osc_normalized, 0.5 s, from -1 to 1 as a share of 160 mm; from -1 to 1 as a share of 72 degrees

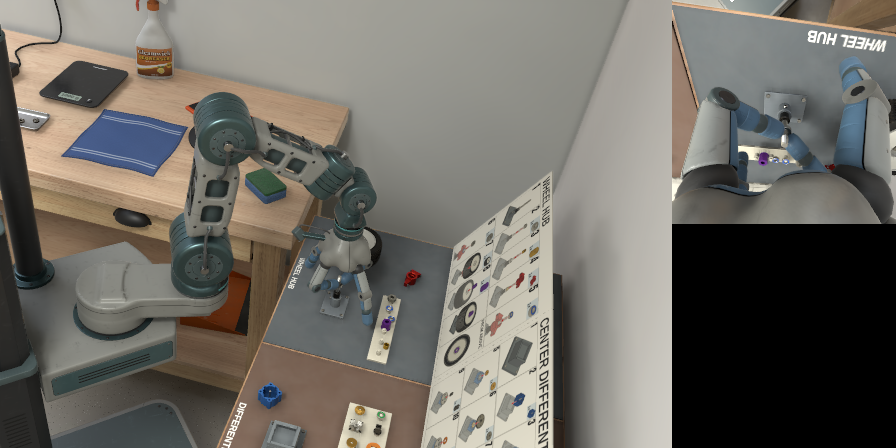R 488 -143 50, 0 0 -100, 99 14 0, 7, tips 0 -13 127, 97 0 156, 0 13 127, -98 0 156. Base. Camera -200 -1043 1143, 46 63 -63, 86 -50 12

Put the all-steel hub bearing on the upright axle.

[0.000, 0.001, -0.111, 0.000, 0.004, -0.023, 1.00, 0.000, 0.000, 0.000, 0.000, 0.000, 0.000, 0.000, 0.000, 0.000, 0.000, 0.000, 0.000, 0.000, 0.000, 0.000]
